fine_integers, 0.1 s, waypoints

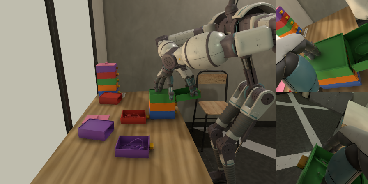R 370 178 162, -24 5 -97, -7 100 7, 111, tips 21 -10 153, 29 124 155, 6 119 155. L 542 258 175, 1 -2 -100, -35 94 -2, 119, tips 21 19 149, 30 -135 151, 6 -136 152. Base. Camera 663 1264 509, 3 -95 -31, -100 -2 -3
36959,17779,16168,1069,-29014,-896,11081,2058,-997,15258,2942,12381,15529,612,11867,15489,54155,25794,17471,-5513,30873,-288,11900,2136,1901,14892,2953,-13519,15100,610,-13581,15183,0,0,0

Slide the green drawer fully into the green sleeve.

38149,18207,15568,648,-29582,-962,9566,2071,828,15580,2872,11867,15635,720,11047,15466,54144,25791,17259,-5412,30924,5,11900,2138,1969,14929,2950,-13522,15099,550,-13587,15199,-8,-25,0
